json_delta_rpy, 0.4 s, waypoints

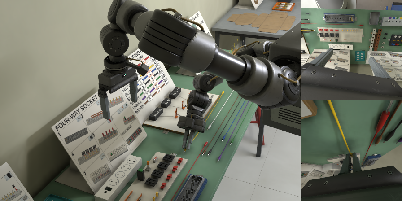R 483 75 30, -16 68 -71, -97 -23 -1, 8. L 450 471 429, 0 0 -100, 0 100 0, 110. Base. Camera -252 1170 998, 56 -67 -49, -78 -62 -5

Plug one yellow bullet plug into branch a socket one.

{"right": {"position": {"x": 65.4, "y": -27.2, "z": 111.7}, "rotation": {"roll": -15.1, "pitch": -16.5, "yaw": 17.7}, "grip": 0.00}, "left": {"position": {"x": -0.2, "y": -0.2, "z": 0.2}}}
